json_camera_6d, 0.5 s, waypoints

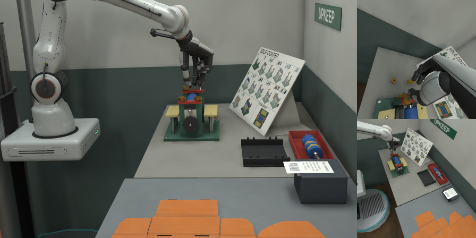R 59 -145 1777, 5 96 27, 58 -25 77, 26, tips 25 47 175, 34 94 178, 9 94 178, -14 57 94, -30 55 85. Base. Camera 532, -5 -96 -28
{"arm": {"position": [0.059, -0.145, 1.777], "rotation": [-0.811, -0.125, 0.571, 0.583, -0.249, 0.774], "gripper": 0.026, "thumb": [0.025, 0.047, 0.175], "index": [0.034, 0.094, 0.178], "middle": [0.009, 0.094, 0.178], "ring": [-0.014, 0.057, 0.094], "little": [-0.030, 0.055, 0.085]}, "base": [0.000, 0.000, 0.000]}

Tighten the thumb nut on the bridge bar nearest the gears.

{"arm": {"position": [0.032, -0.136, 1.752], "rotation": [-0.814, -0.120, 0.568, 0.579, -0.254, 0.775], "gripper": 0.037, "thumb": [0.018, 0.035, 0.178], "index": [0.034, 0.094, 0.178], "middle": [0.009, 0.094, 0.178], "ring": [-0.014, 0.057, 0.093], "little": [-0.030, 0.055, 0.084]}, "base": [0.000, 0.000, 0.000]}
